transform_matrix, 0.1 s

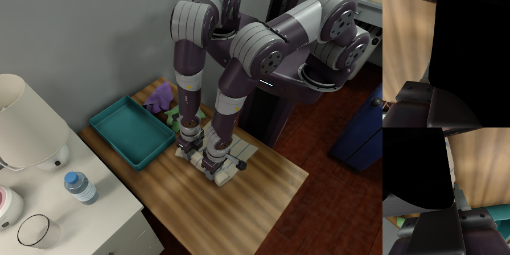R 385 -45 22, 2 0 -100, 100 0 2, 37. L 383 70 16, 1 0 -100, -100 0 -1, 42. Base. Camera 706 275 790, -43 -42 -80, -68 73 -2
right matrix: 0.000 1.000 0.016 0.385 1.000 0.000 0.003 -0.045 0.003 0.016 -1.000 0.022; gripper: 0.037
left matrix: 0.004 -1.000 0.014 0.383 -1.000 -0.004 0.000 0.070 0.000 -0.014 -1.000 0.016; gripper: 0.042
base: 0.000 0.000 0.000

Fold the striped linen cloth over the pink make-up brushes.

right matrix: 0.000 1.000 0.007 0.384 1.000 0.000 0.006 -0.045 0.006 0.007 -1.000 0.020; gripper: 0.034
left matrix: -0.004 -1.000 0.013 0.384 -1.000 0.004 0.000 0.070 0.000 -0.013 -1.000 0.016; gripper: 0.039
